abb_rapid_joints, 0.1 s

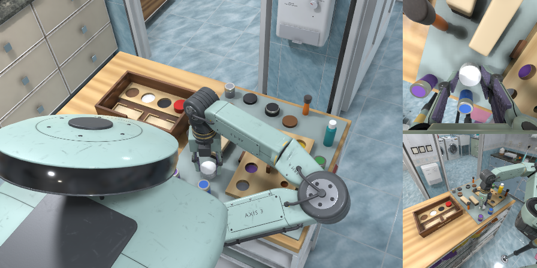R joints 66 107 -69 139 -63 90 50, 510 44 44, 0 0 -100, 44 -90 0, 46. Torso joints 619. Base. Camera -87 -342 997, 55 36 -75, 48 -88 -8
MoveAbsJ [66.4,107.1,-69.4,139.3,-63.3,89.6,49.8], vmax, fine, tool0;
g_MoveTo 46.4;
Set_torso [619.3];
Set_base [0.0,0.0,0.0];

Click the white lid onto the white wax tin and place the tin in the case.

MoveAbsJ [66.2,106.8,-70.6,139.7,-64.3,89.0,50.0], vmax, fine, tool0;
g_MoveTo 36.6;
Set_base [-0.2,-0.1,0.0];
